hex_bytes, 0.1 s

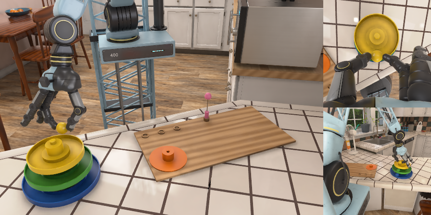R -319 468 696, -8 94 -34, -98 -1 20, 29, tips 0 -28 175, 30 106 172, 0 25 177, -30 95 176. Camera 1455, -1 51 86, 100 2 0

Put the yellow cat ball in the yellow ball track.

7E37FE84F800800800E7D800800800800800800800800800800800800
